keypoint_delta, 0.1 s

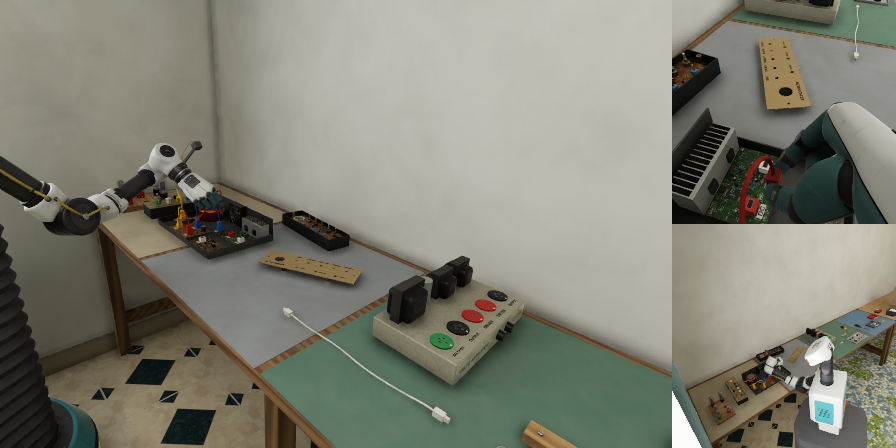R -358 392 1145, 40 84 37, 70 -1 -72, 1, tips 15 35 124, 16 58 126, 7 45 62, -10 42 56, -22 42 51. Base. Camera 522, 2 35 94, 100 -5 0

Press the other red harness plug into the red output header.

R495538507519491499511491504t502514495i502485495m500499501r500500500l500500500 B500500500
